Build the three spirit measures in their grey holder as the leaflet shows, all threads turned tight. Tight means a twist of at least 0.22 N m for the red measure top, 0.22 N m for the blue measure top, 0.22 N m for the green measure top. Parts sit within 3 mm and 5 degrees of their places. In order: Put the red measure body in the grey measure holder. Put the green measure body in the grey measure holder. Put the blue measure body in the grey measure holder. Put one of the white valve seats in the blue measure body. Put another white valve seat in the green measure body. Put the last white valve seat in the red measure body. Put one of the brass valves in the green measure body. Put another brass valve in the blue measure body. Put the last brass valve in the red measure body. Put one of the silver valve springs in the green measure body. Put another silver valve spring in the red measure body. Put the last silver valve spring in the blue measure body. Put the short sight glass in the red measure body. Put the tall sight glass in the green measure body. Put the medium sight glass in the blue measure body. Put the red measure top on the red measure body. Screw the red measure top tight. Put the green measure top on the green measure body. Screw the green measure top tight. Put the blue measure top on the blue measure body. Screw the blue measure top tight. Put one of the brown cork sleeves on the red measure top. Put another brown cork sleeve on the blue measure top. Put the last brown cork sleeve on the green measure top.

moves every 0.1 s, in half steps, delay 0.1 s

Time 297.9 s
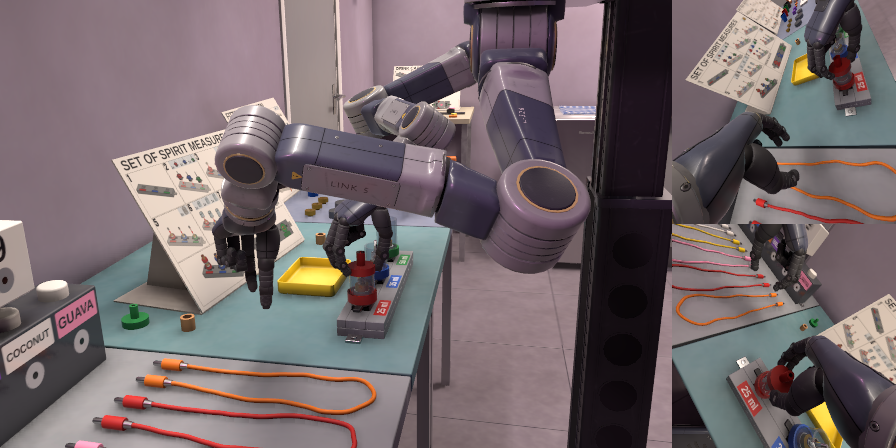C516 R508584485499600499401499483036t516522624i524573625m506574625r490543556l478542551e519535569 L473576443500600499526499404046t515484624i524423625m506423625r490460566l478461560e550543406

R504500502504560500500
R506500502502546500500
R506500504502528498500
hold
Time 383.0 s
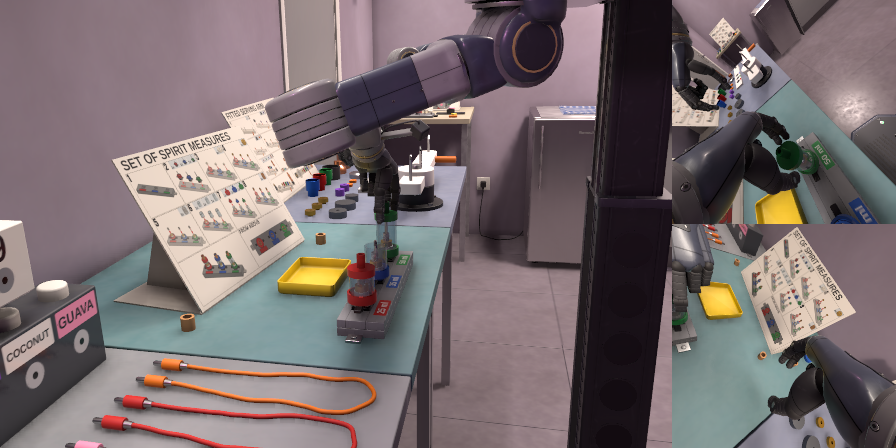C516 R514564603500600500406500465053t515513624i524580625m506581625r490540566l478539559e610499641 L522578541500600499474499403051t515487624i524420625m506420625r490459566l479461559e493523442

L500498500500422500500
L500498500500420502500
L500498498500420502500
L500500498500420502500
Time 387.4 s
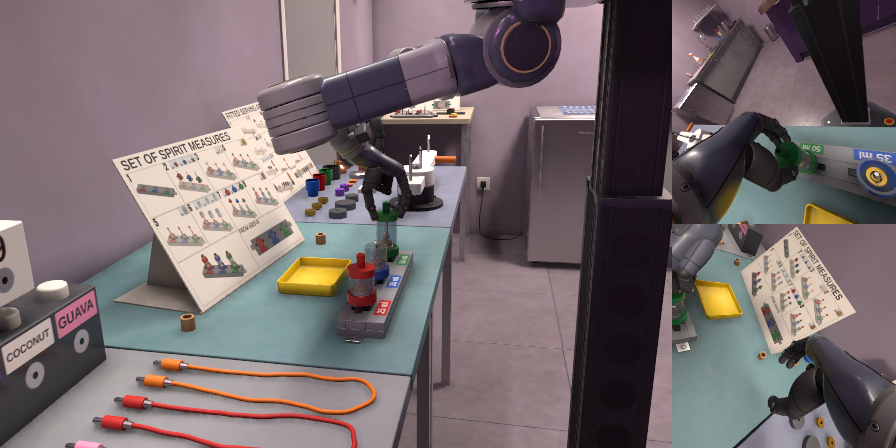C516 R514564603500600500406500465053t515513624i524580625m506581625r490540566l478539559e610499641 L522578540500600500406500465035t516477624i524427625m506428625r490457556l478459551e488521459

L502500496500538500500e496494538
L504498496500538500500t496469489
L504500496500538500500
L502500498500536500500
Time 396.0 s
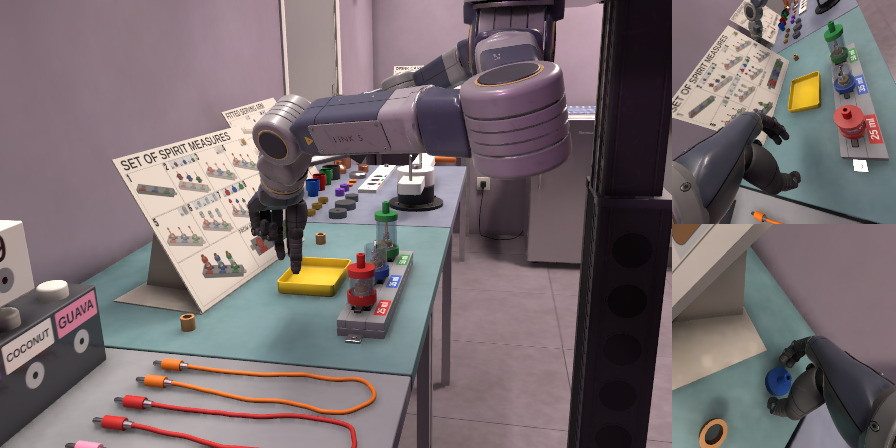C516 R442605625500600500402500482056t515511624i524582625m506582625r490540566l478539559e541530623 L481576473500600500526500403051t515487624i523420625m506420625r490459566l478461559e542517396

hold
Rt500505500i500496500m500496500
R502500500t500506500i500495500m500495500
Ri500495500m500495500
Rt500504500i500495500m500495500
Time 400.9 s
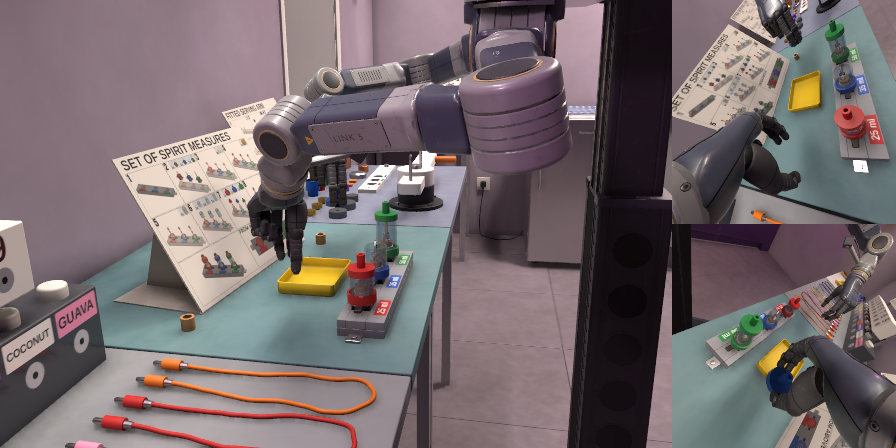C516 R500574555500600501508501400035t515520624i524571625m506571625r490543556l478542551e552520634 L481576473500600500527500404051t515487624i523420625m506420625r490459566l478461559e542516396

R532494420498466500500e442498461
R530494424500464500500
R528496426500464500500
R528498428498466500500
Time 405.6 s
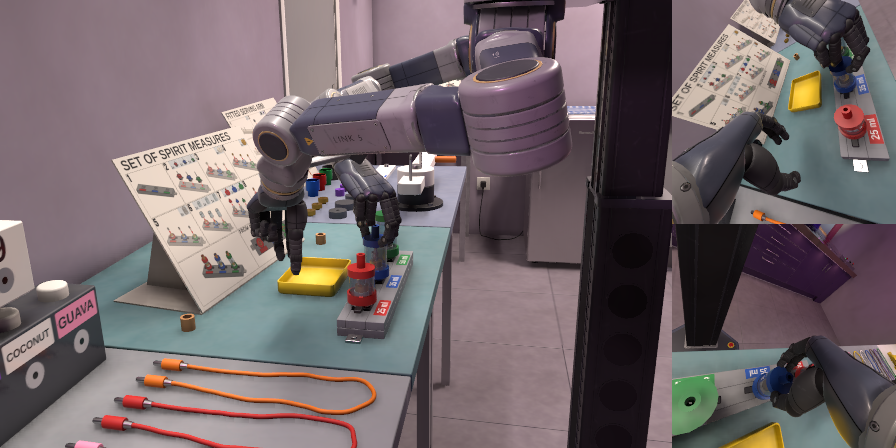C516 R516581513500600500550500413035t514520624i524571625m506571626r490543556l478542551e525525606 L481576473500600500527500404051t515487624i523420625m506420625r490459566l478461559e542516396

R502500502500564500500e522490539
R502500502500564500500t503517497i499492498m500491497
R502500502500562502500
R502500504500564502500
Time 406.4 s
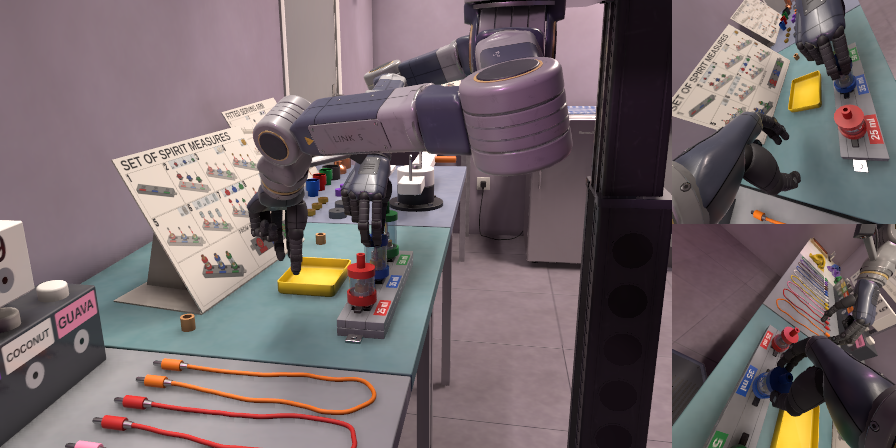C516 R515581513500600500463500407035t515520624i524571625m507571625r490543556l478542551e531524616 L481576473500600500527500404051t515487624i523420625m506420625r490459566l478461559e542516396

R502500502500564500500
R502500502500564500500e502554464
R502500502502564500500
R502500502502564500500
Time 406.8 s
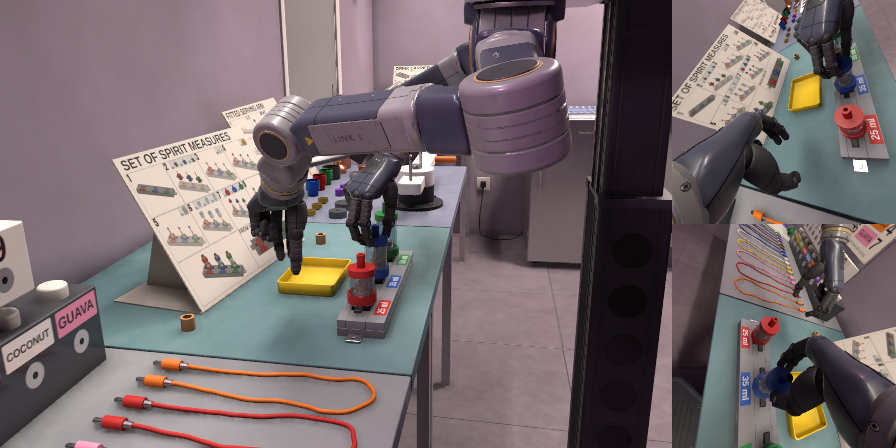C516 R515581513500600500420500440035t515520624i524571625m507571625r490543556l478542551e533539608 L481576473500600500527500404051t515487624i523420625m506420625r490459566l478461559e542516396

R502500502502564500500
R504500502502564500500e488536430
R504500502502564500500
R502500502502556500500
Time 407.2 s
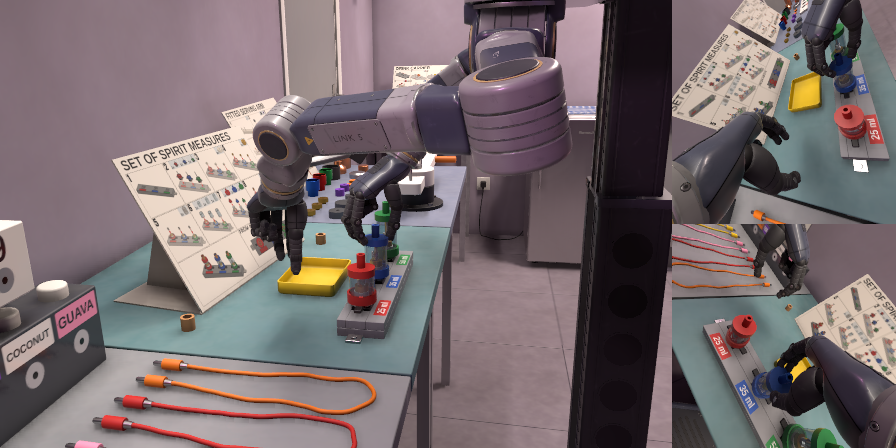C516 R515581513500600499401500485035t515520624i524571625m507571625r490543556l478542551e531548593 L481576473500600500527500404051t515487624i523420625m506420625r490459566l478461559e542516396

R504500502502544500500
R504500504502528500500t501509499i499496500m500495499e494506468
Rt500499500i500499500m500499500
R502500502t500498500i500501500m500502500
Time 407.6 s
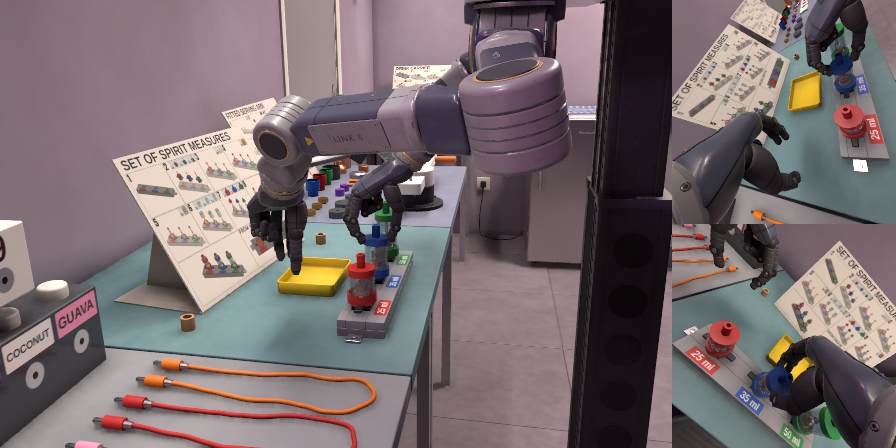C516 R515581513500600500400500508036t515520624i524571626m507571625r490543556l478542551e531550586 L481576473500600500527500404051t515487624i523420625m506420625r490459566l478461559e542516396

R504500500500496500500t500498500i500503500m500503500
R504502500500490500500t500497500i500504500m500504500
R502504502500482500500t500494500i500508500m500507500r500499502l500499501
R502504502500472500500t500495500i500508500r501496503l501497503
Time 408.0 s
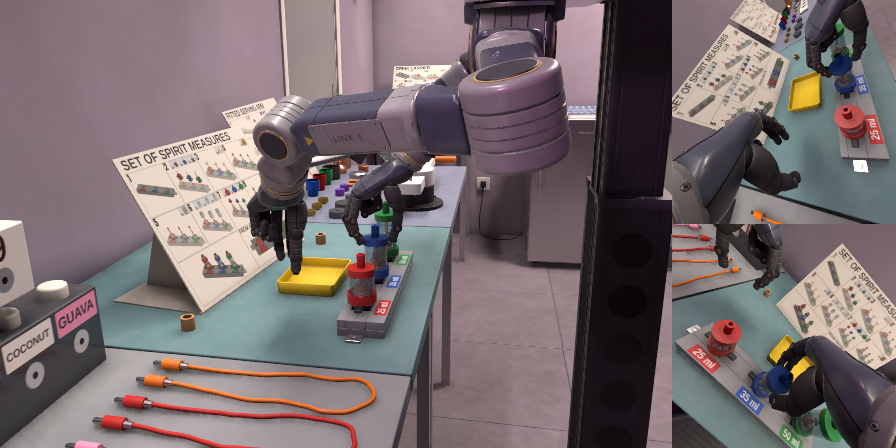C516 R515581513500600500400500502043t514517624i524574626m507575626r490543556l478542551e531550587 L481576473500600500527500404051t515487624i523420625m506420625r490459566l478461559e542516396

R502502502500462500500i500505500r500499505l500499504
R502500502500448500500t501500500r500499504l500499503e503472560
R502500502500430500500r500500507l500501504
R504498502500420500500r500499505l501499505e508446584
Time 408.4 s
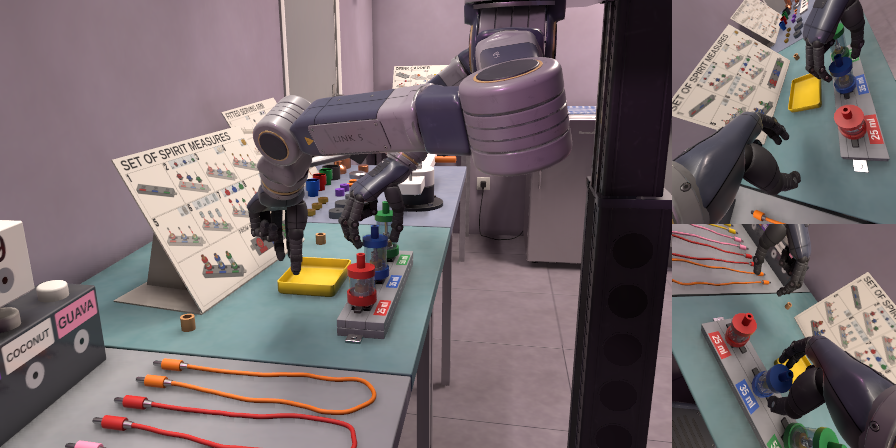C516 R515582513500600501408500461052t515513624i524581626m507580626r490541562l478540555e532544601 L481576473500600500527500404051t515487624i523420625m506420625r490459566l478461559e542516396

R504498502498416500500r500500504l501499504
R504500502498414498500
R504500502500414498500r500500501e486410545
R502498500498418500500
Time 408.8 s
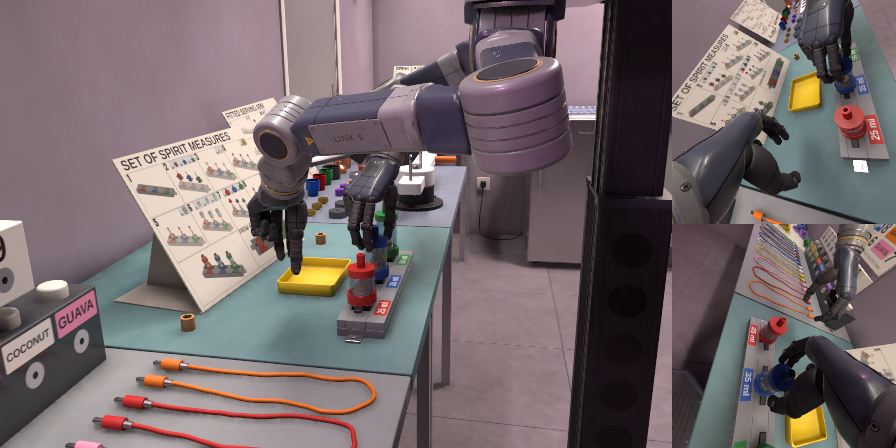C516 R516582513500600501444501417052t515513624i524581626m507580626r490540566l479539559e533533612 L481576473500600500527500404051t515487624i523420625m506420625r490459566l478461559e542516396

R500496500498426500500
R500496500498432500500
R500498500498432500500
R502498500498430498500
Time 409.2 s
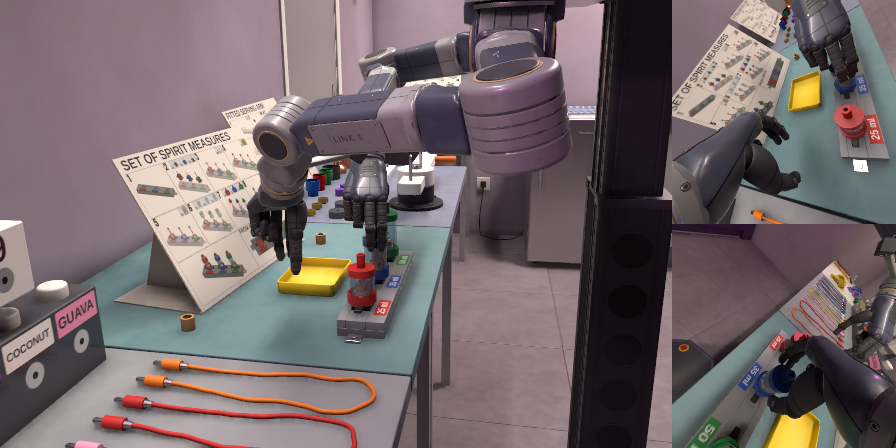C516 R515582513499600501504501400052t515513624i524581626m507580626r490540566l479539559e527517614 L481576473500600500527500404051t515487624i523420625m506420625r490459566l478461559e542516396

R504498500498424498500
R504498502500418500500
R502498502500416500500e469510442
R502500500500414500500
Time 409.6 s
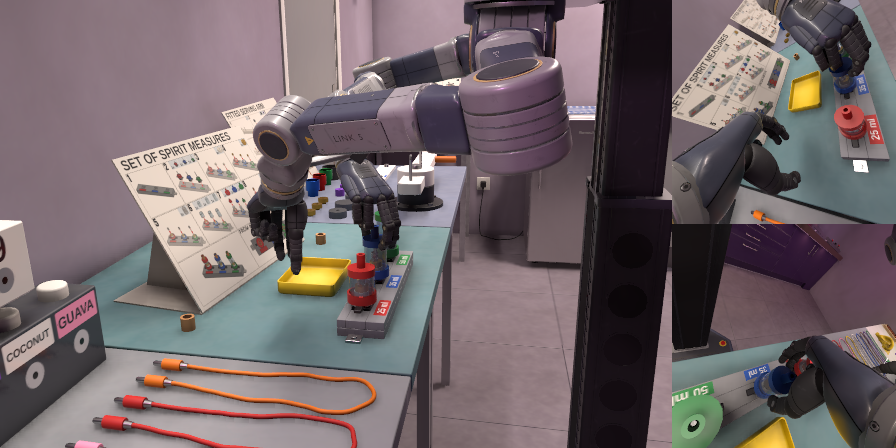C516 R516582513500600500553500415052t515513624i524581626m507580626r490540566l479539559e524521607 L481576473500600500527500404051t515487624i523420625m506420625r490459566l478461559e542516396

R502500500500414500500e464492424
R504500502500416500500t500501500i500499500m500499500
R502498502500426502500t500505500i500491500m500495500
R502498502500444502500i500490500
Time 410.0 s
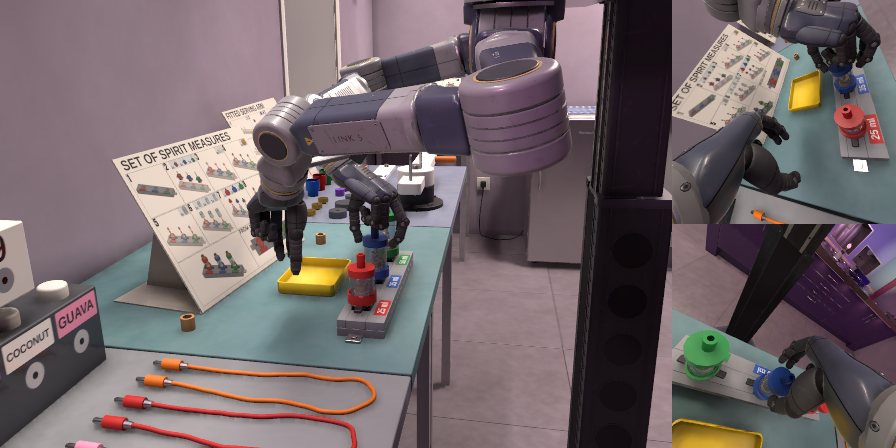C516 R516582513500600500593500465051t515514624i524580626m507580626r490540566l479539559e517520591 L481576473500600500527500404051t515487624i523420625m506420625r490459566l478461559e542516396

R502500502500468500500t500505500i500495500m500495500e490490466
Rt500504500i499496500m500495500
Rt499500500i499498500m500499500
Rt500506499i499495499m500497499r500500499l500500499
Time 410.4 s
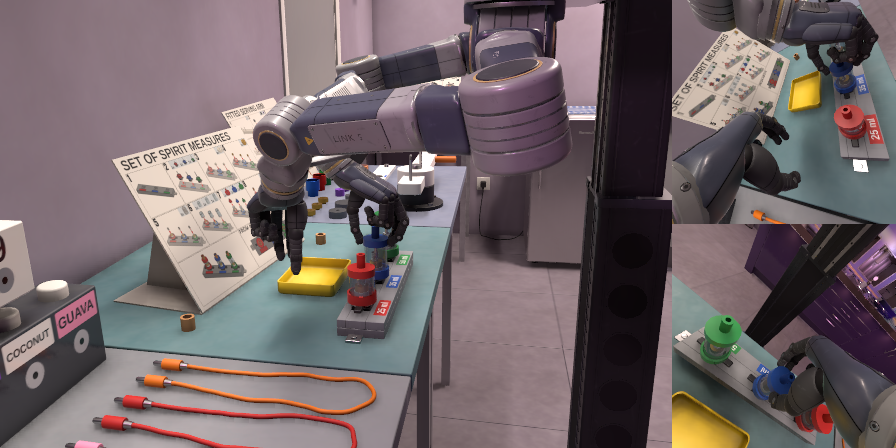C516 R515582513500600499599499484039t515518625i524572626m507573626r490540566l479539559e514519584 L481576473500600500527500404051t515487624i523420625m506420625r490459566l478461559e542516396

R504500502500510502500t501512498i499494499m500496499r500500497l501500497
R504498502500524500500t501508499i500497499m500498499
R502498502500540500500t501509499i500495499m500497499r500500497
R502500502500556500500t501510499i500493499m500496499r500500497l501500498e517508551
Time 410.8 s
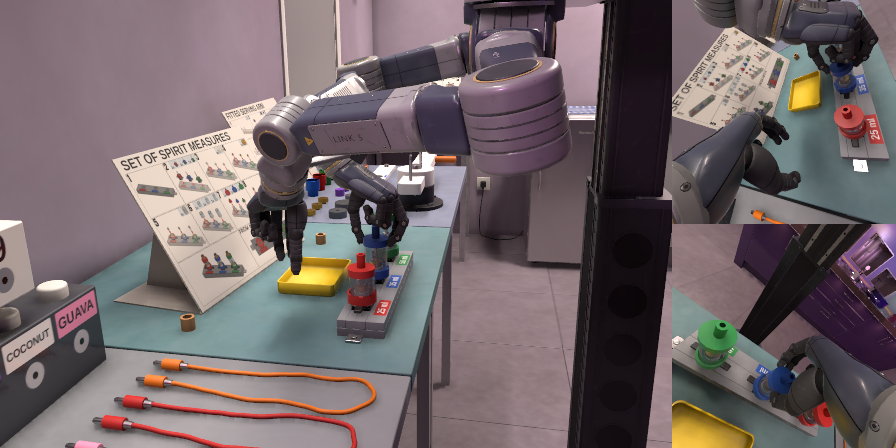C516 R516582513500600500594500467037t515520624i524571625m507573625r490540563l479539556e516520589 L481576473500600500527500404051t515487624i523420625m506420625r490459566l478461559e542516396

R502500502500564500500t501512498m499494499l500500498
R502498502500566500500t502513498i499492499r500500497l500500498
R502498500500566500500t502511498i499494499r500500497l500500498e525502559
R502500500500566502500m500495499l500501498
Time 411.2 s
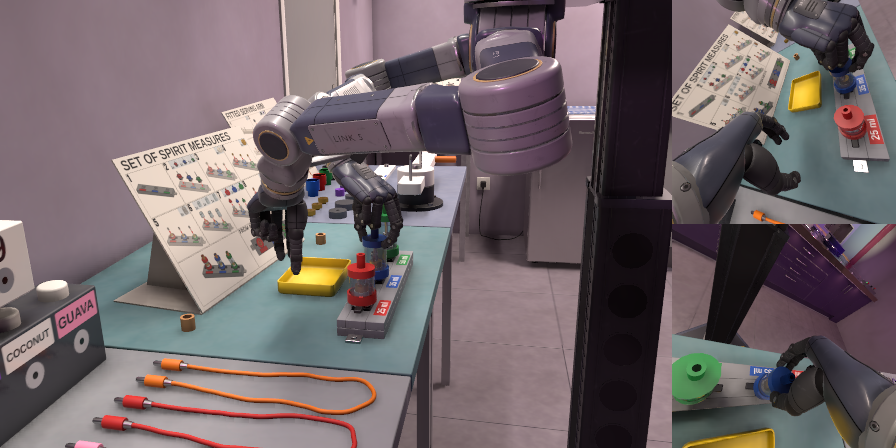C516 R516582513500600500567500426036t515520624i524570626m506572625r490540560l479539554e521521601 L481576473500600500527500404051t515487624i523420625m506420625r490459566l478461559e542516396

R502498502500566502500t502510499m500496499r500501497l500501498
R502498502498566500500t502510498e524488545
R502500502498566500500t502511498l500501499
R500500504500566500500
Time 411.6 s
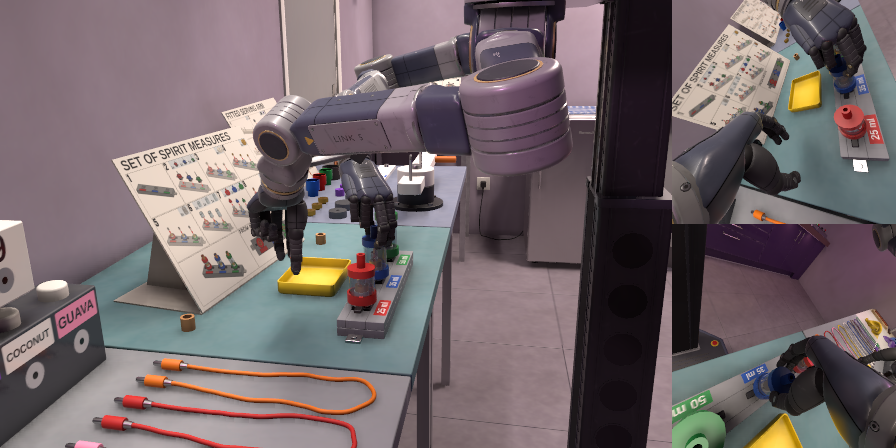C516 R516582513500600500522500403036t515520624i524570626m506572625r490541557l479540552e526519612 L481576473500600500527500404051t515487624i523420625m506420625r490459566l478461559e542516396

R500500504502566500500t501509499r499501499l500501499
R502500502502566500500l500501499e507488514
R504500502500566500500r500501499
R504500504500566500500i499495499r500502499
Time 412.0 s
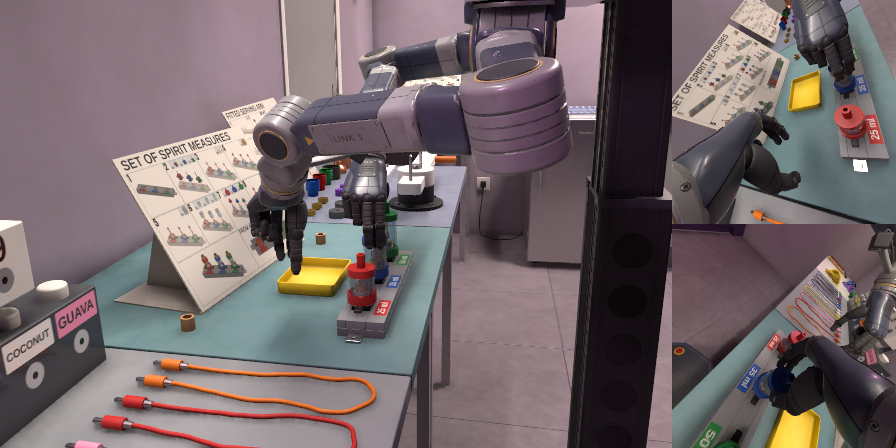C516 R516582513500600500473500404036t515520625i524570626m506572625r490541556l478542551e528517615 L481576473500600500527500404051t515487624i523420625m506420625r490459566l478461559e542516396

R502500502502566502500t502508499m500497499
R500500502502568502500t502507499
R500500502500568500500r500500501
R500500502500568500500i499496499l501500501
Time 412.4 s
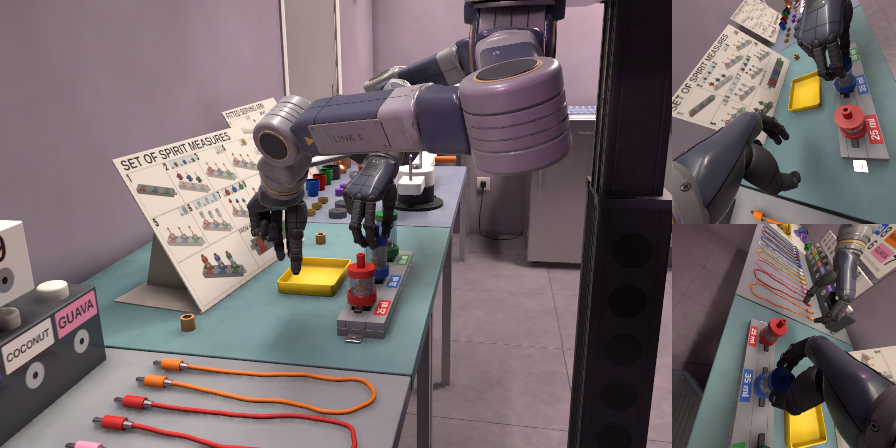C516 R515582513500600499429500429036t516520625i524570626m506572625r490543556l478542551e531532611 L481576473500600500527500404051t515487624i523420625m506420625r490459566l478461559e542516396

R502500502502566500500e491552442
R502500502502566500500
R502500502502566500500t501508498i499495499
R502500502502566500500t501509498i499494499m500496499r500500499e490536422
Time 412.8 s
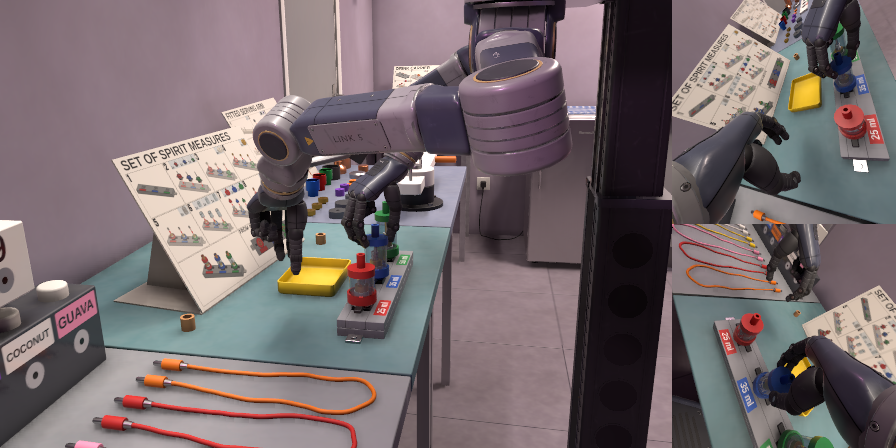C516 R515582513500600499404500473036t516520625i524571626m506572625r490543557l479542552e530543598 L481576473500600500527500404051t515487624i523420625m506420625r490459566l478461559e542516396

R504500502502558500500l500500499
R504500502502544500500t501512498i499493499m500495499
R504500502502526500500t501514497i499492498m500494498
R504500502502510500500
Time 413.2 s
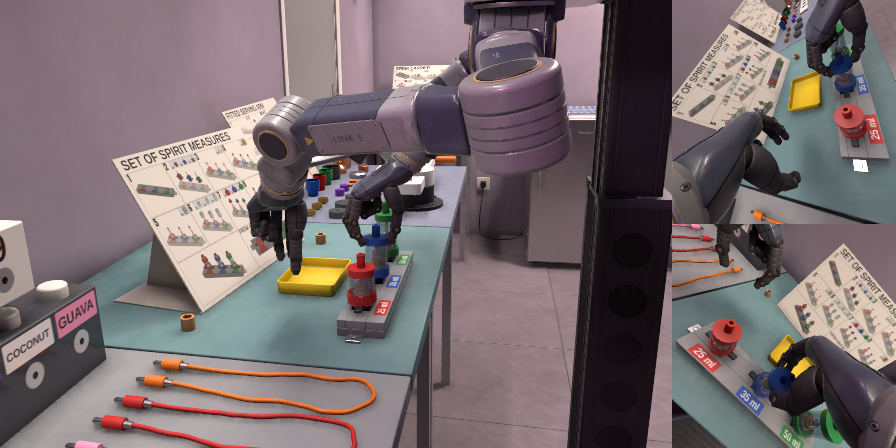C516 R515582513500600500400500506036t516520624i524570626m506572625r490543556l478542551e530548588 L481576473500600500527500404051t515487624i523420625m506420625r490459566l478461559e542516396

Rt501513497
Rt501510498i499494499m500496499
Rt501508499i499495499
Rt500504500i500498500m500498500
Rt500501500i500500499m500500499
R502500502500498500500t500499500i500502500m500502500
Rt500498500i500503500m500503500
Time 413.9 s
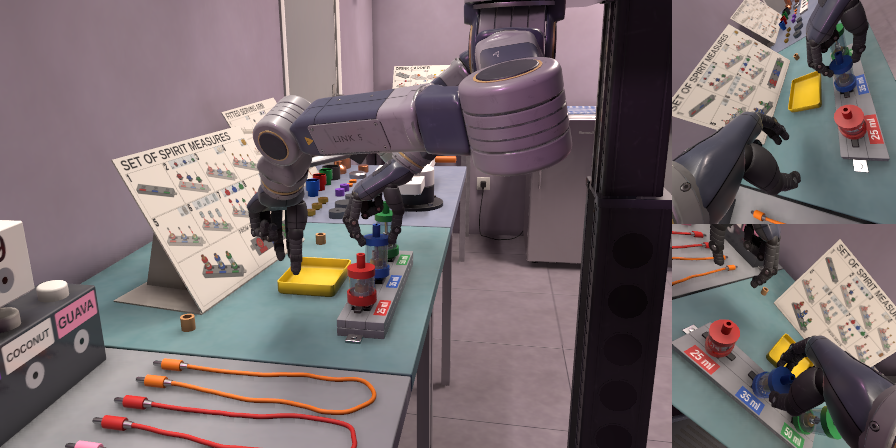C516 R515582513500600501400500507038t515519625i524571625m506573625r490543556l478542551e529548586 L481576473500600500527500404051t515487624i523420625m506420625r490459566l478461559e542516396

R502498502500488500500t500496499i500504500m500504500
R502498502500472500500t500494500i500508500m500506500r500499502l500499502e498482534
R502500502500452500500i500507500r500499504l500499503
R502500502500434500500t500497500r500497505l501497504
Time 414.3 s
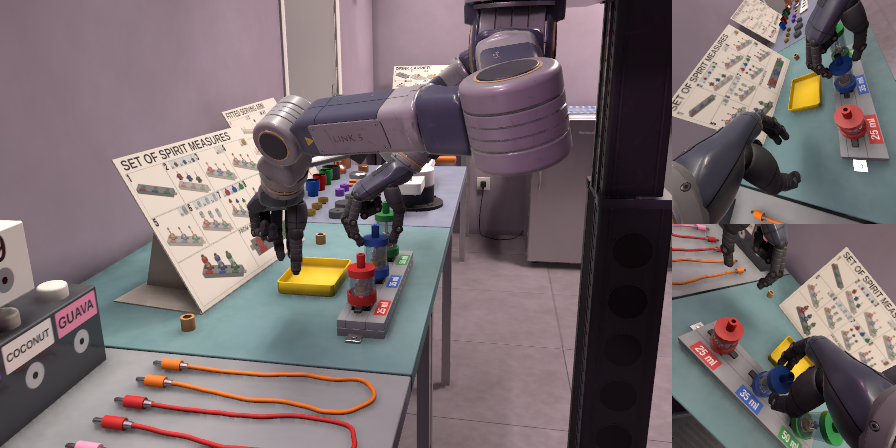C516 R515582513500600501400500491048t515515624i524577625m506578625r490542557l478541552e529545593 L481576473500600500527500404051t515487624i523420625m506420625r490459566l478461559e542516396

R502498502498424500500r500499506l501499505e506450584
R504498502498420500500
R504498502500420498500r500500504l500500503
R504498500500420498500e501426556
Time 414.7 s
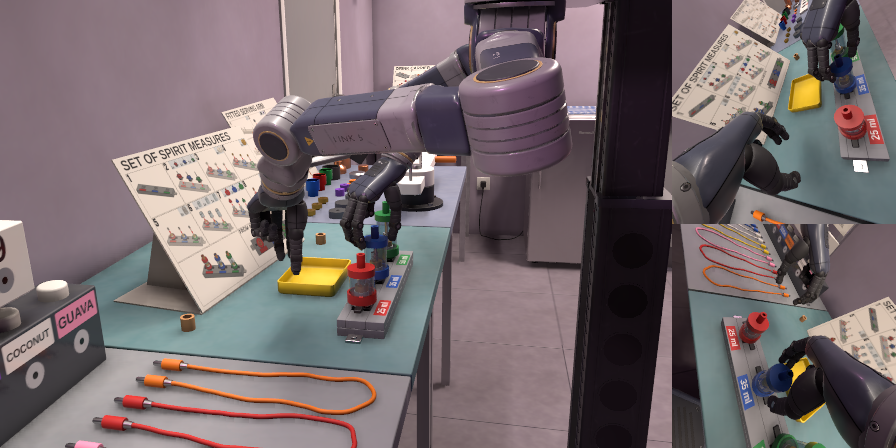C516 R515582513499600501417500444052t515513624i524580625m506580625r490540563l479539557e530537606 L481576473500600500527500404051t515487624i523420625m506420625r490459566l478461559e542516396

R502498500498422500500r500500502l500500502
R502498502498424500500l500500502
R500498502498430498500
R500498500498434500500
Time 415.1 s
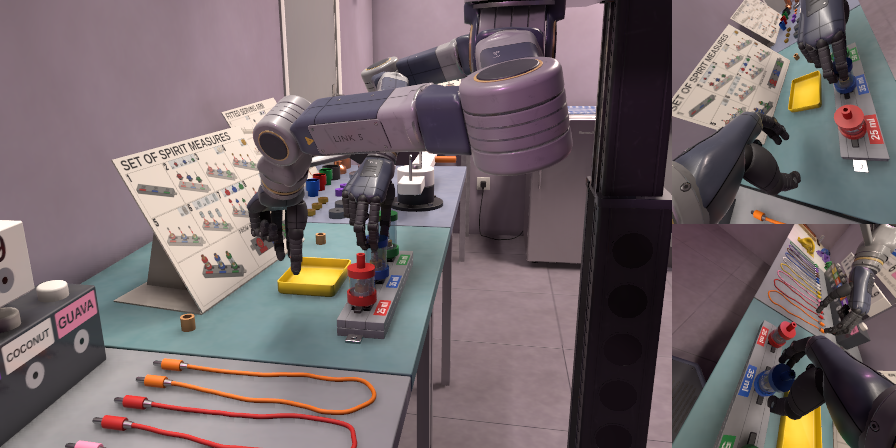C516 R516582513500600501463501407052t515513624i524580625m506580625r490540566l479539559e529520615 L481576473500600500527500404051t515487624i523420625m506420625r490459566l478461559e542516396

R500498500498436500500
R500498500498430500500
R502498500498424500500
R504498500500420500500
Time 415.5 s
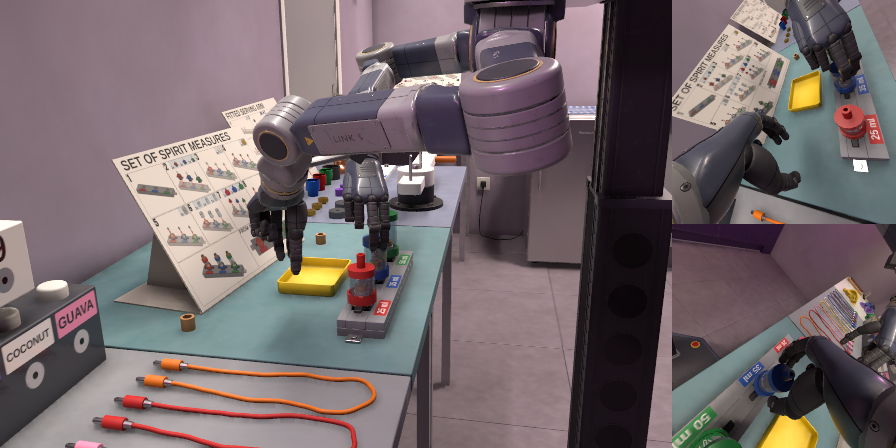C516 R515582513499600501513501401052t515513624i524580625m506580625r490540566l478539560e526515612 L481576473500600500527500404051t515487624i523420625m506420625r490459566l478461559e542516396

R504498500500420500500e471518443
R504500500500420500500
R502500502500420500500e468500432
R502498502500420500500
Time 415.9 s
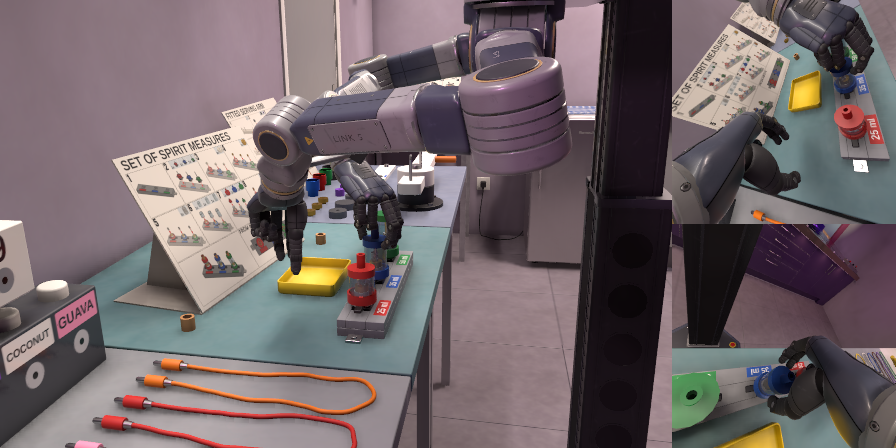C516 R515582513500600500573500432052t515513624i524580625m506580625r490540566l478539560e519520598 L481576473500600500527500404051t515487624i523420625m506420625r490459566l478461559e542516396

R502498502500422500500t500504500i500497500m500497500e472490425
R502500502500436500500t500505500i500495500m500490500
R502500502500454502500m500496500
R502500502500476502500t500504500i500495500m500496500
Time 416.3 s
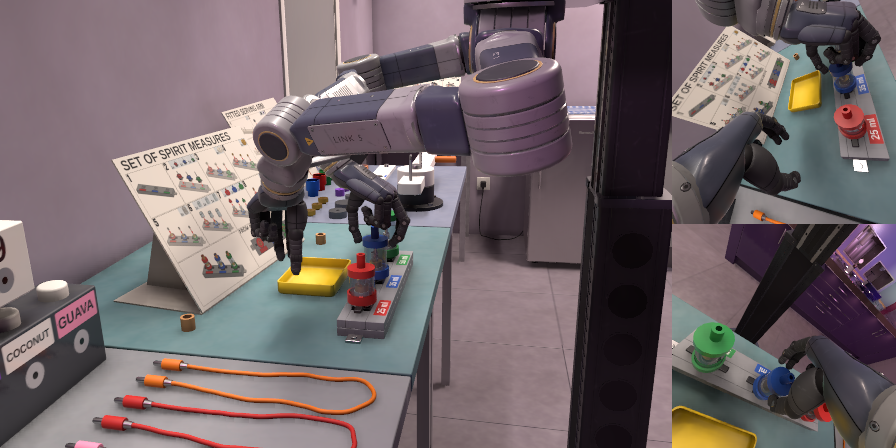C516 R515582513500600499598499478044t515516624i524577625m506574625r490540566l478539560e514518585 L481576473500600500527500404051t515487624i523420625m506420625r490459566l478461559e542516396

Rt500504500i500495500m500497500
R502498502502502500500i500495500
R502498502502504500500t500501500i499500500m500499500
R502500502500514500500t500508499i499498499m500497499r500500499l500500499
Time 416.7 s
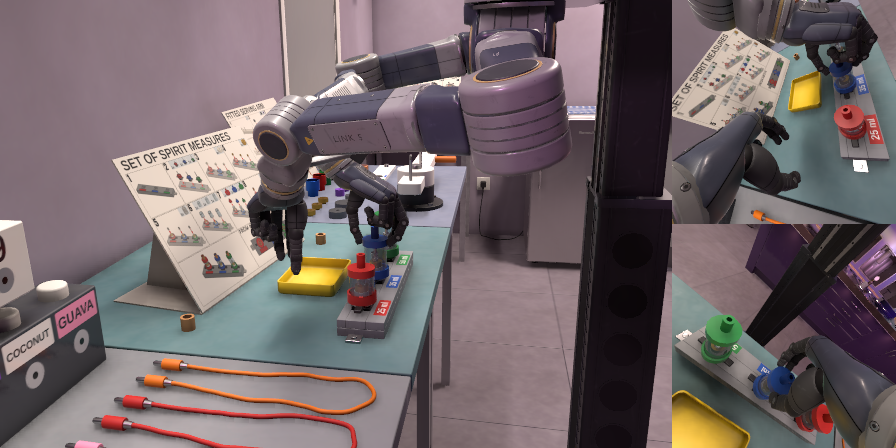C516 R515582513500600500599500484039t515518624i524572625m506573625r490540566l478539560e514518584 L481576473500600500527500404051t515487624i523420625m506420625r490459566l478461559e542516396

R504500502500528500500t501515497i499495499m500495498r500500497l501500497e505498526
R504500502500546500500t501517497i499493499m500493498
R502498502498560500500t502517497i499492499m500491498r500500497
R502498502498566500500i499491499r500500497l501500498e523508563
